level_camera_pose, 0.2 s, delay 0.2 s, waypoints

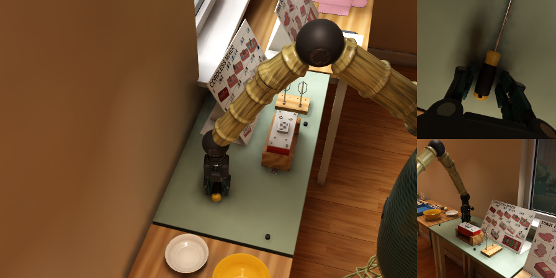R -20 1364 1010, -1 100 1, 100 1 -8, 50. Base. Camera 1393, -3 74 67, 100 4 0
R495841503499600501600501492050 B500500500

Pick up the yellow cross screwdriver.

R495843503499600501600501492050
